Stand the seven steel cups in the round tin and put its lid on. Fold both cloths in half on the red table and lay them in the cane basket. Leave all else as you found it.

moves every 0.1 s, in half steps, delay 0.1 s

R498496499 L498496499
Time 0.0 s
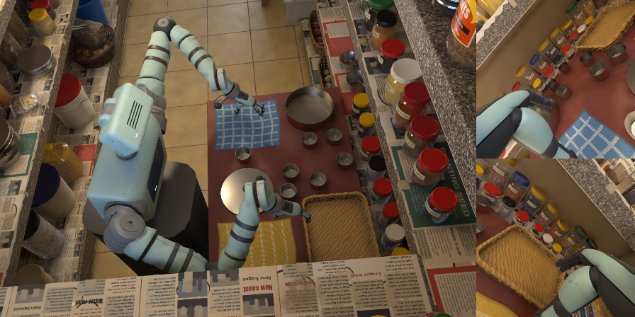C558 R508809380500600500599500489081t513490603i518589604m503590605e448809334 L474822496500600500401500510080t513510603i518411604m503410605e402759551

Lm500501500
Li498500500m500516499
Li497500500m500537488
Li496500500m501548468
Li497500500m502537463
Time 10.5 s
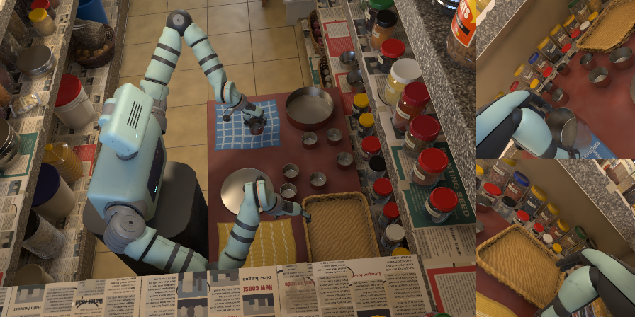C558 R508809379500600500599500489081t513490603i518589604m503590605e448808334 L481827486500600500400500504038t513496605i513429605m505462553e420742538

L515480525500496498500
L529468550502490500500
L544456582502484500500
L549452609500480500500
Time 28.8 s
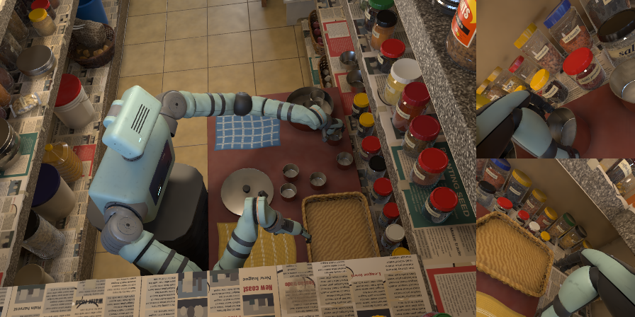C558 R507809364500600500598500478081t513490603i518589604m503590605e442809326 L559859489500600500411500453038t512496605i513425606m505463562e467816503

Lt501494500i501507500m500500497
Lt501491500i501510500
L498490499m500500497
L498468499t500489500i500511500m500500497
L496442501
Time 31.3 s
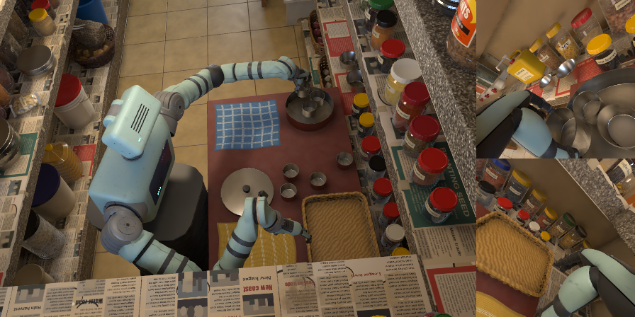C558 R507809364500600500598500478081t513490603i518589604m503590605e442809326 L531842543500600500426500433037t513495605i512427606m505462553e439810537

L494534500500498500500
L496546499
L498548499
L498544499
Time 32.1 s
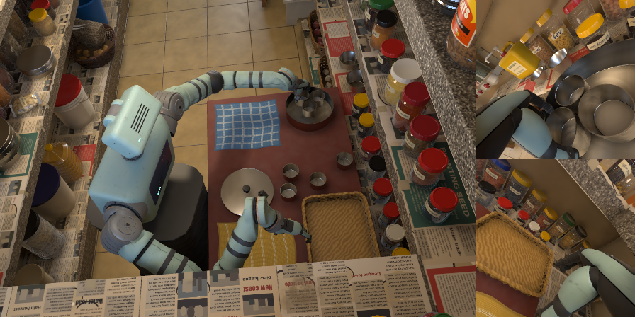C558 R507809364500600500598500478081t513490603i518589604m503590605e442809326 L530858543500600500427500432037t513495604i512427606m505462553e438816534

Lt500492500i501508500
Lt500497500i500503500
Lt500501500i500499500
Lt500501500i500499500
Lt500502500i500498500
Lt500502500i500498500
Lt500505500i500495500m500500501
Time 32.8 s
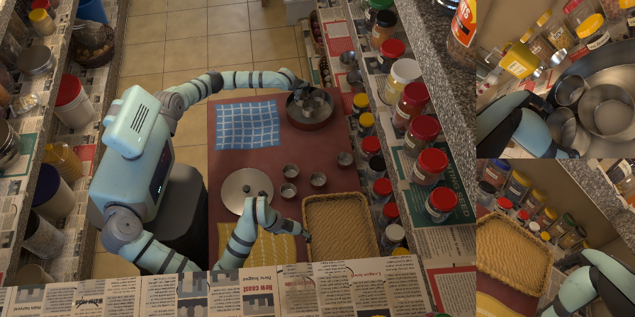C558 R507809364500600500598500478081t513490603i518589604m503590605e442809326 L530858543500600500427500432041t512497604i513425605m505462553e438816534

Li500496500m500501505
Lm500502506
Lm500501506
L498492499m500500505
L497468497
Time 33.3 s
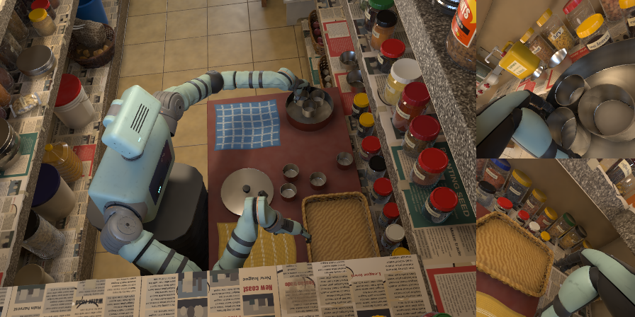C558 R507809364500600500598500478081t513490603i518589604m503590605e442809326 L530858543500600500427500432047t512502604i512420606m505464558e438816534

L500440492500502500500
L509430471500506500500m500500501
L521436445500510500500m500500501
L531460422500514500500
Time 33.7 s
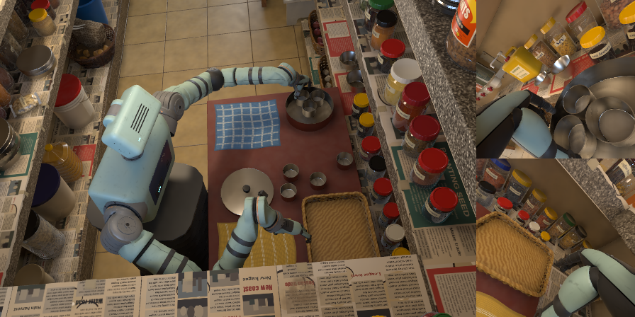C558 R507809365500600500598500478081t513490603i518589604m503590605e442809326 L531848540500600500425500434047t513502604i512420605m505463562e440813535

L536484408500516500500
L537496404500516500500
L537496404500518500500
L538496406500518500500
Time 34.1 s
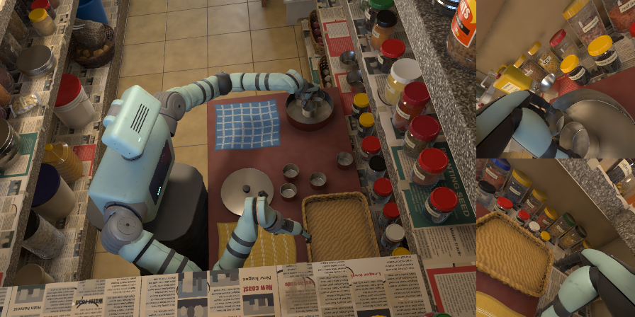C558 R507809364500600500598500478081t513490603i518589604m503590605e442809326 L539844521500600500418500442047t513502604i512420605m505463562e449814528

L537496404500518500500
L537496404498518499500
L537496404498518499500
L537496404500518500500
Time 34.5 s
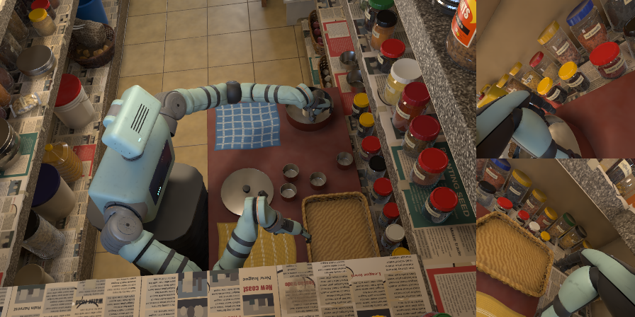C558 R507809364500600500598500478081t513490603i518589604m503590605e442809326 L548844501500600500411500454047t513502604i512420605m505463562e459816517

L538496406500518500500
L537496404500518498500
L537496404500516498500
L536500406500516498500
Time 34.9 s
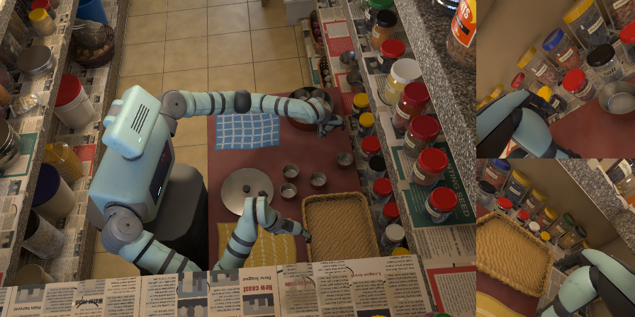C558 R507809364500600500598500478081t513490603i518589604m503590605e442808326 L557844479499600500406499466047t513502604i512420605m505463562e468814503

L533506411500516498500
L525520436500512498500
L513530464500508498500
L503520487
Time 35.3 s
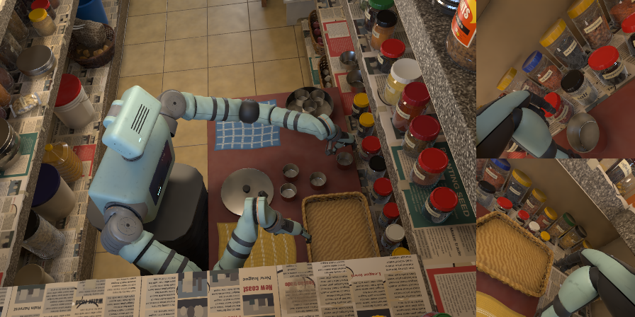C558 R507809364500600500598500478081t513490603i518589604m503590605e442808326 L564846461499600501403500477047t513502604i512420605m505463562e475811489

L498506499
L496498501
hold
hold
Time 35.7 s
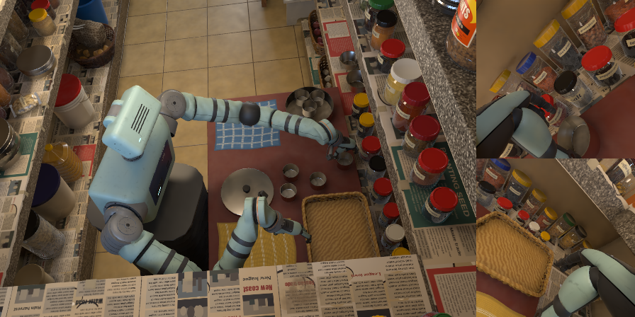C558 R507809364500600500598500478081t513490603i518589604m503590605e442808326 L565850460500600500402500478047t513502604i512420605m505463562e475811487

hold
L496516501t500504500i500495500
L496536501
L498538500
L498532500500500500500
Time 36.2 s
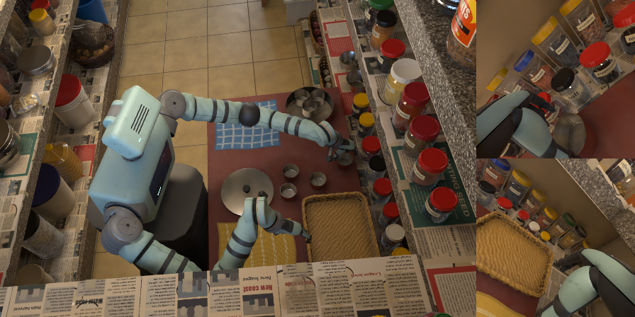C558 R507809364500600500598500478081t513490603i518589604m503590605e442809326 L565854460500600500402500478052t512505604i512416605m505463562e474812487

L496518501
hold
hold
hold
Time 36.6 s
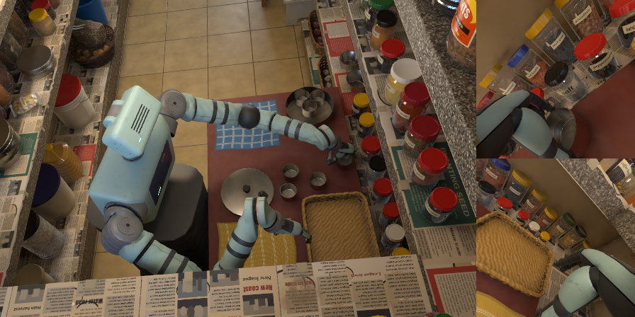C558 R507809364500600500598500478081t513490603i518589604m503590605e442808326 L565859460500600500402500478053t512506604i512415605m505463562e474813486

Lt500497500i500502500
Lt500491500i500507500
Lt500488500i500511500
Lt500488500i500511500
Lt500497500i500502500
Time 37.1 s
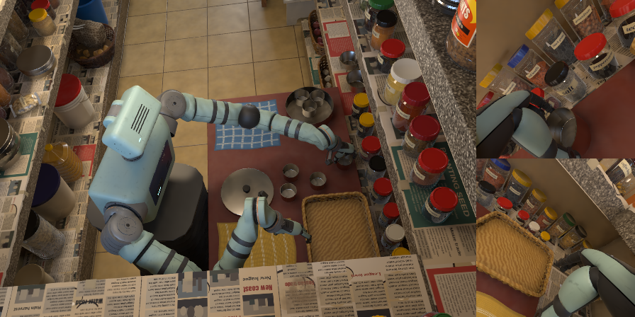C558 R507809364500600500598500478081t513490603i518589604m503590605e442808326 L565859460500600500402500478040t513496605i512424606m505463562e474813486

Lt500496500i500503500m500500499
Lt501492500i501507500m500500497
Lt501489500i501511500
L498490500i501510500m500500497
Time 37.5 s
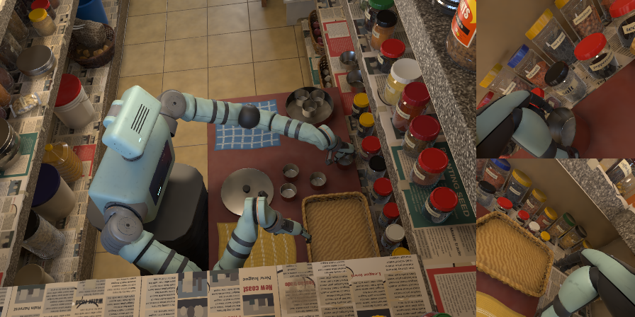C558 R507809364500600500598500478081t513490603i518589604m503590605e442808326 L565859460500600500402500478037t513495604i513426605m505463561e474813486

L498464500t500488500i500511500m500500497
L497434503500498500500e511478512
L493414514500494500500m500500497
L490412532500488500500
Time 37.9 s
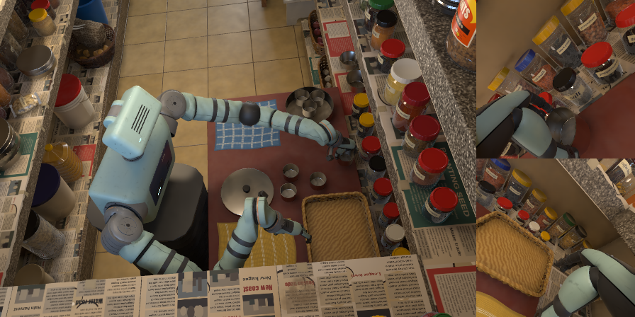C558 R507809364500600500598500478081t513490603i518589604m503590605e442809326 L565850460500600500403500477037t513494605i512426605m505463557e475811487

L485440562500476500500
L480474590500466502500m500500498
L478492601500462502500
L478498601500462500500
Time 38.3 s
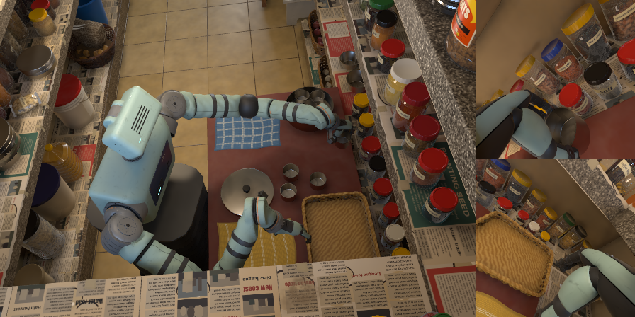C558 R507809364500600500598500478081t513490603i518589604m503590605e443809326 L562840476500600500409500458037t513494605i512426605m505463555e474809495

L476498601500462500500m500499498
L476496601502462500500
L478496599502462500500e490492532
L478496599500460500500
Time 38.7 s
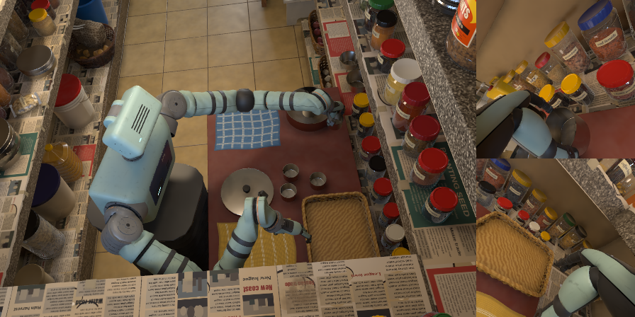C558 R507809364500600500598500478081t513490603i518589604m503590605e443809326 L558840498500600500425500434037t512494605i512426605m505462553e470811503

L476496601500460500500
L477498597502464500500
L483506577502470501500
L487512553502478501500
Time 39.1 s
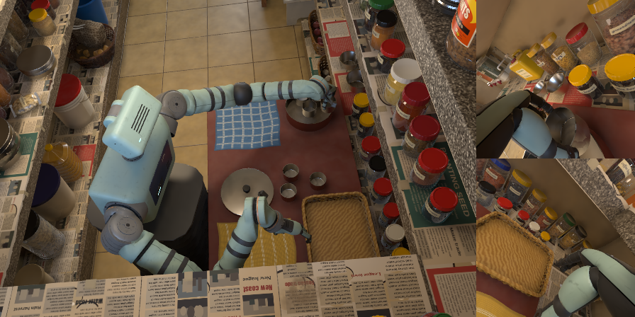C558 R507809364500600500598500478081t513490603i518589604m503590605e443809326 L554840520500600499446500416037t512494605i512426605m505462553e467809510

L490508525
L495500505500498500500
hold
hold
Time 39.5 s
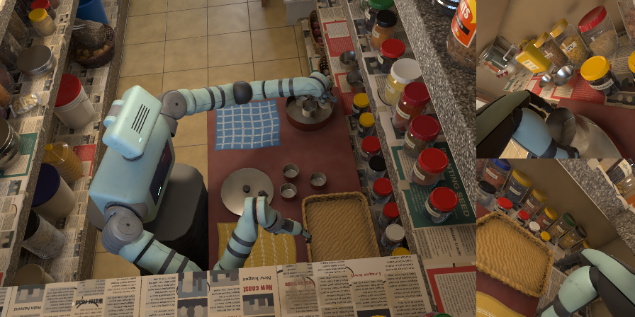C558 R507809364500600500598500478081t513490603i518589604m503590605e443809326 L553842525500600499452499412037t512494605i512426605m505462553e467809511

hold
hold
L495516497501500498500
L493536498
L494544500
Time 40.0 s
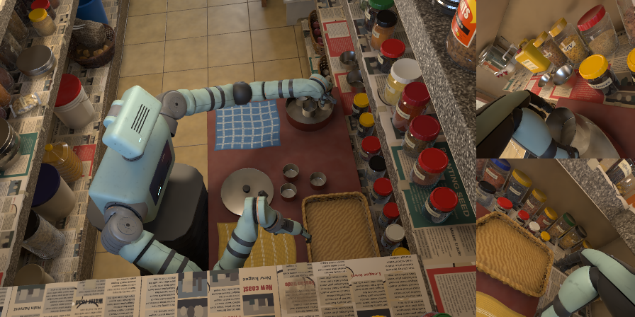C558 R507809364500600500598500478081t513490603i518589604m503590605e443809326 L553846525500600500452500412037t512494605i512426605m505462553e467809511

L496546501
L498544499
L497536497
L496518499
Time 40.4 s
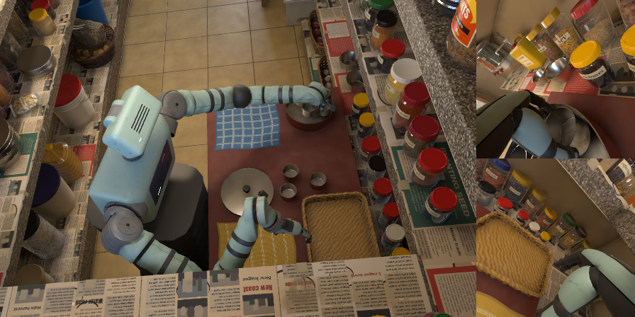C558 R507809364500600500598500478081t513490603i518589604m503590605e443809326 L553856525500600500452500412037t512494605i512426605m505462553e466813510

L496502499
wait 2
Lt500492499i501509500
Lt500497500i500503500
Lt500501500i500499500
Lt500501500i500498500
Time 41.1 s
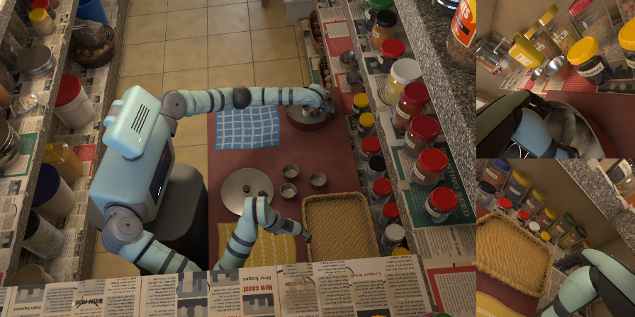C558 R507809364500600500598500478081t513490603i518589604m503590605e443809326 L553858525500600500452500412039t512496605i512425605m505462553e466813509

Lt500502500i500498500
Lt500502500i500498500
Lt500506500i500495500m500500501
Lt500507500i500494500m500501505
Lm500502506
Lm500501506
L498490499m500500505
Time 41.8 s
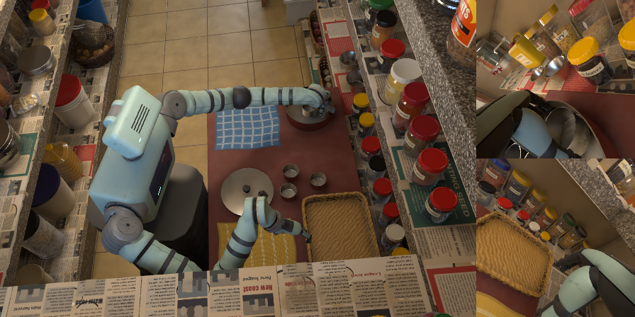C558 R507809364500600500598500478081t513490603i518589604m503590605e443809326 L553858525500600500452500412049t512503605i512418605m505463557e466813509

L498464499
L494436491500502500500m500500503e503484512
L478430464500508500500
L463440437500516500500
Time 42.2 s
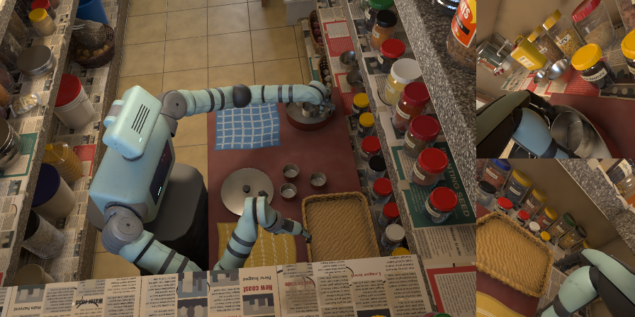C558 R507809364500600500598500478081t513490603i518589604m503590605e443809326 L553851524501600500452500412050t512504605i512417605m505464561e465812511

L452464417500520500500
L446488404500524502500
L445498400500526502500
L445498400500526502500e481536484
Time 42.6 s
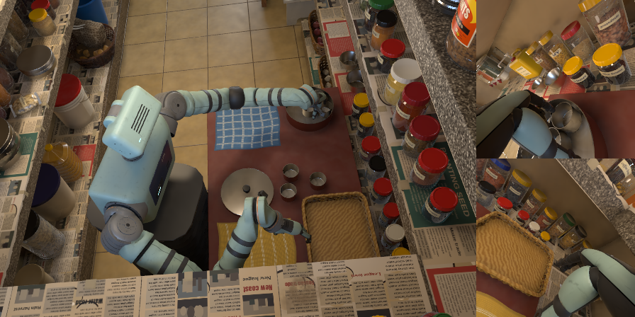C558 R507809364500600500598500478081t513490603i518589604m503590605e443809326 L543843508501600501440501420050t512504605i512417605m505464562e460819513

L445498399499524502500e484532479
L445498399499524502500
L445498400499526502500
L445498400499526502500
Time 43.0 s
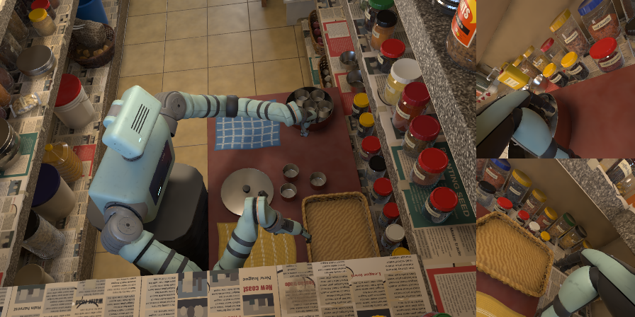C558 R507809364500600500598500478081t513490603i518589604m503590605e443809326 L532843487501600501426501433050t512504605i512417605m505464562e455827509

L445500399498526500500
L445500399500526500500e495528456
L445502400500524502500e496524453
L449506406499524502500e494522454
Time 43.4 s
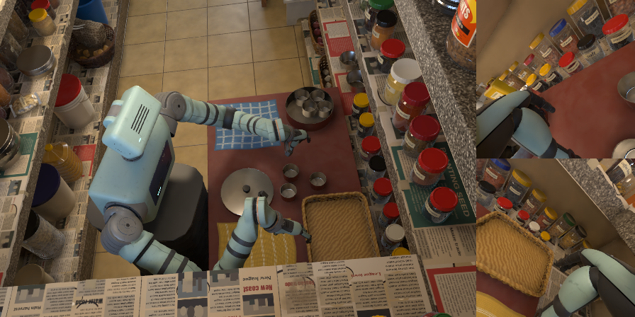C558 R507809364500600500598500478081t513490603i518589604m503590605e443809326 L520844465501600501414501449050t512504605i512417605m505464562e452835500

L461520429499518502500e492512477
L477534458500510500500e494504500
L489524482500506500500
hold
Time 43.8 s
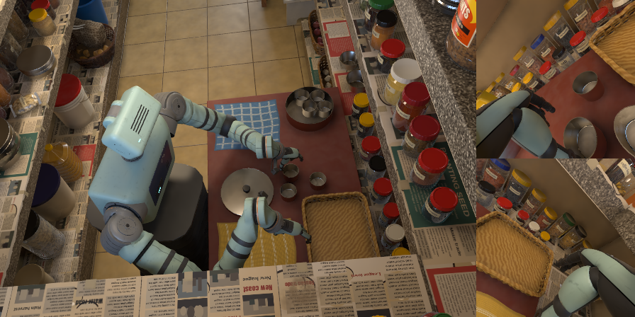C558 R507809364500600500598500478081t513490603i518589604m503590605e443809326 L512848450500600501408501460050t512504605i512417605m505464562e450838494

L498498500498500500500
hold
L498500500t500502500i500498500
L498516500
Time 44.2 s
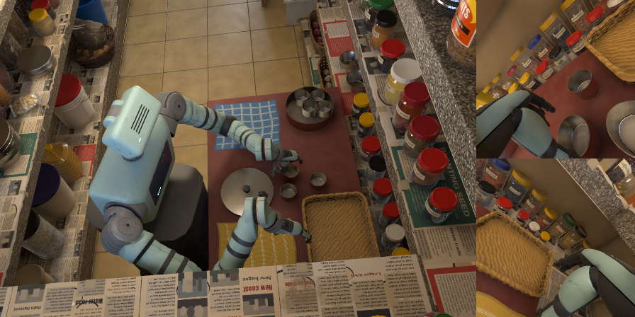C558 R507809364500600500598500478081t513490603i518589604m503590605e443809326 L512850449500600500408500461050t512504605i512417605m505464562e450838495

L499532502
L497536503498500500500
L499532502
L498518500
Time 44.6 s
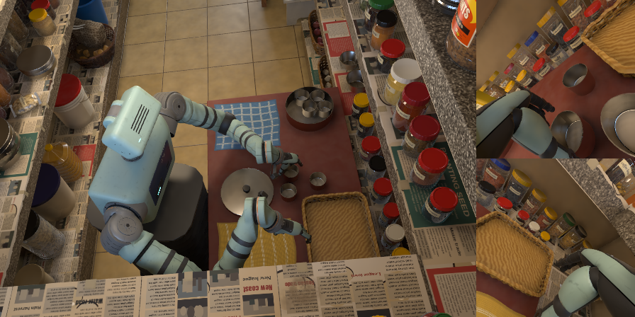C558 R507809364500600500598500478081t513490603i518589604m503590605e443809326 L512856450500600500408500461053t512506605i512415605m505464562e449838498

hold
hold
hold
L498496500t501494500i501505500
Lt501489500i501510500
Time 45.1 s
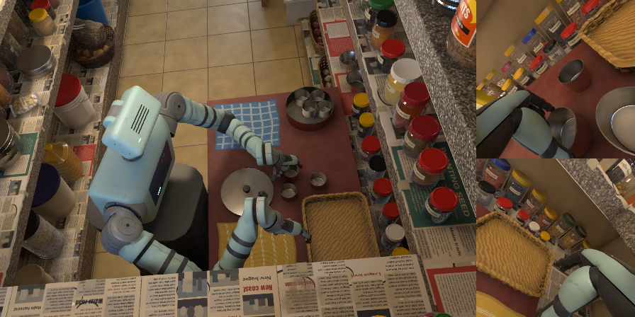C558 R507809364500600500598500478081t513490603i518589604m503590605e443809326 L512859450500600500408500461053t512506605i512415605m505464562e448838499

Lt500489500i500511500
Lt500490500i500510500
Lt500498500i500502500
Lt500495500i500506500m500500498
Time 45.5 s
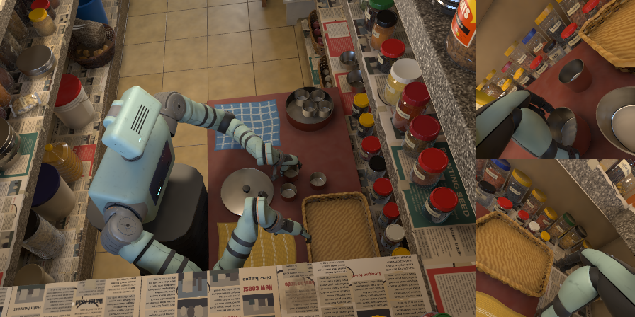C558 R507809364500600500598500478081t513490603i518589604m503590605e443809326 L512859450500600500408500461038t513495605i513426605m505464562e448838499

Lt501491500i501510500m500500497
Lt501490500
L498480500t501488500i501511500m500500497
L498450499m500500497e513496484
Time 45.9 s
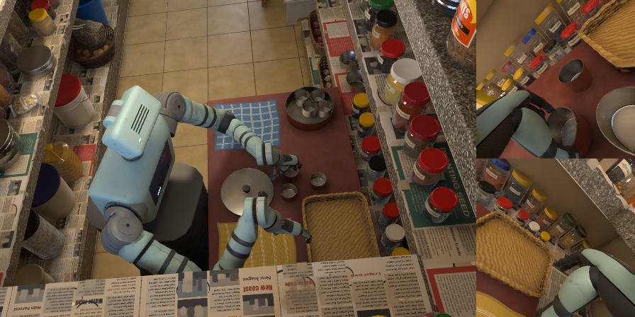C558 R507809364500600500598500478081t513490603i518589604m503590605e443809326 L512858450500600500408500461037t513495605i513427605m505464560e448838499

L501424506e519494477
L509410518500502500500m500500497e522492474
L519426543500504500500e521482503
L533460572502506500500e516466556
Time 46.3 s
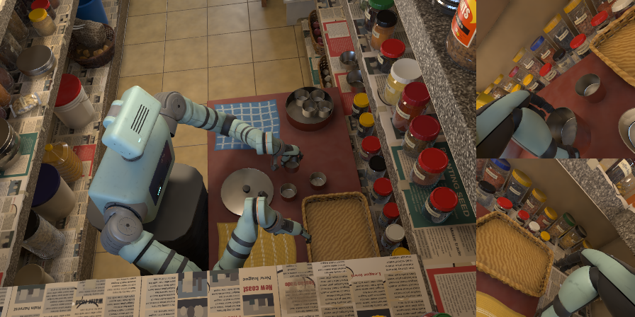C558 R507809364500600500598500478081t513490603i518589604m503590605e443809326 L514843453500600499407499463037t513495605i513427605m505464556e451837495

L543486594502508500500m500500498e505458583
L546494600500508500500e494458582
L546496600500508498500
L544496598500508498500m500499499
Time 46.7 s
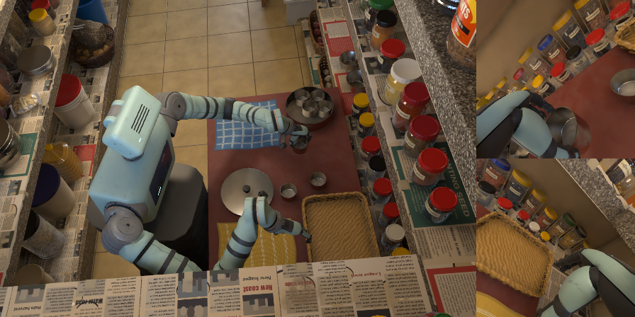C558 R507809364500600500598500478081t513490603i518589604m503590605e443809326 L524840473499600499405499468037t513495605i513427605m505464554e452830509

L543496596502510500500
L545496596502510500500
L545496596500508498500
L545496596500508498500
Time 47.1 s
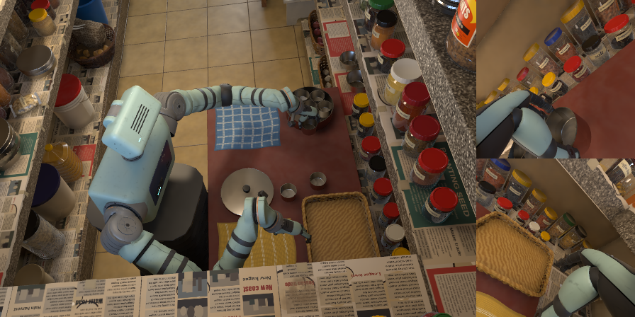C558 R507809364500600500598500478081t513490603i518589604m503590605e442809326 L534840494499600500403499475037t513495605i513427605m505463553e450822521

L538502583501508498500
L529510563
L516512537502502500500
L503506514
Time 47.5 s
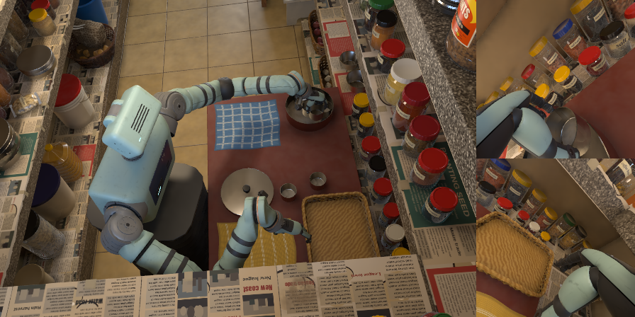C558 R507809365500600500598500478081t513490603i518589604m503590605e442809326 L542842511500600500402500479037t513495605i513427605m505463553e450817525

hold
L497496497
hold
L497506497
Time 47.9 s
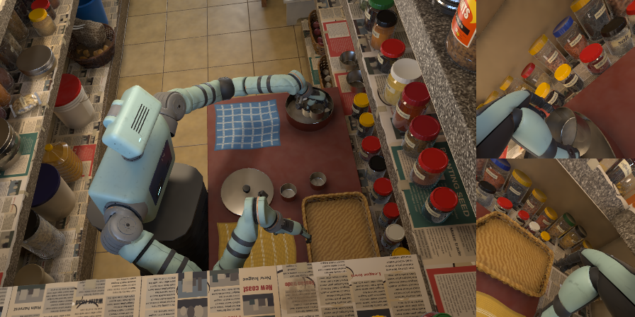C558 R507809364500600500598500478081t513490603i518589604m503590605e442809326 L543842512500600500402500479037t513495605i513427605m505463553e450817525

L499526494500502500500
L499540494
L497546497
L498546499
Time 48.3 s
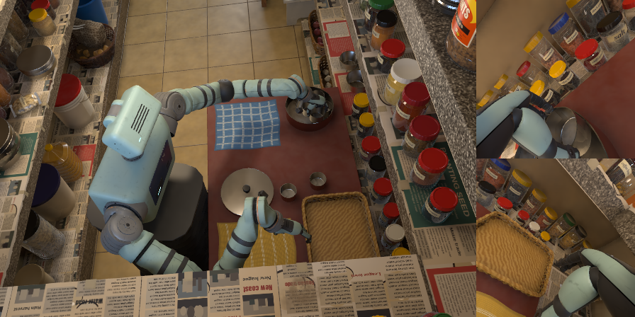C558 R507809364500600500598500478081t513490603i518589604m503590605e442809326 L543849511500600500402500480037t513495605i513427605m505463553e449819524

L498542499
L498528499
L498510499
hold
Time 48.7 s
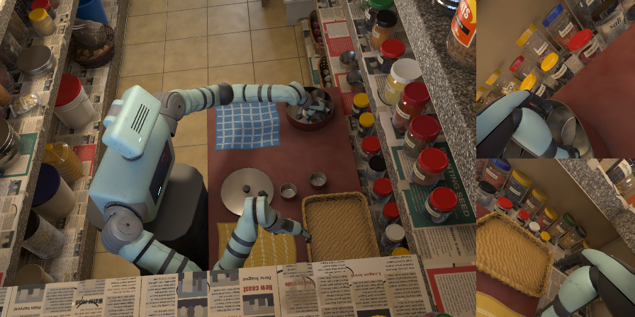C558 R507809364500600500598500478081t513490603i518589604m503590605e442809326 L543858511500600500402500480037t513495605i513427605m505463553e448822523

hold
Lt500494500i500506500
Lt500501500i500501500
Li500499500
Lt500502500i500498500
Lt500502500i500498500
Lt500503500i500497500
Lt500503500i500496500
Li500496500m500501504
